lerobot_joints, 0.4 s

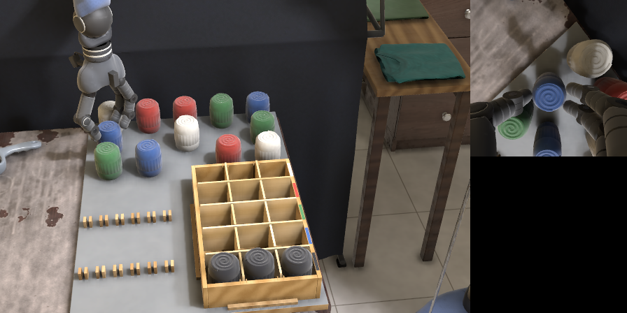R joints 62 85 -100 78 -52 4 -92, 467 -902 94, 0 -1 -100, -100 5 0, 49, tips 0 -37 177, 15 36 178, -15 34 178. Torso joints 906. Camera 1306 69 972, -64 -47 -61, -59 81 -1
{"j1.pos": 61.8, "j2.pos": 85.5, "j3.pos": -100.4, "j4.pos": 78.1, "j5.pos": -51.5, "j6.pos": 4.1, "j7.pos": -92.3, "grip.pos": 32, "thumb_x.pos": 0.0, "thumb_y.pos": -37.0, "thumb_z.pos": 176.7, "index_x.pos": 15.2, "index_y.pos": 35.6, "index_z.pos": 178.2, "middle_x.pos": -15.2, "middle_y.pos": 34.3, "middle_z.pos": 178.3, "t1.pos": 905.7}

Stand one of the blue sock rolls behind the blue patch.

{"j1.pos": 61.9, "j2.pos": 85.6, "j3.pos": -100.2, "j4.pos": 78.3, "j5.pos": -51.7, "j6.pos": 4.1, "j7.pos": -92.3, "grip.pos": 22, "thumb_x.pos": 0.0, "thumb_y.pos": -32.5, "thumb_z.pos": 175.7, "index_x.pos": 15.2, "index_y.pos": 32.6, "index_z.pos": 177.2, "middle_x.pos": -15.2, "middle_y.pos": 32.5, "middle_z.pos": 177.6, "t1.pos": 905.7}
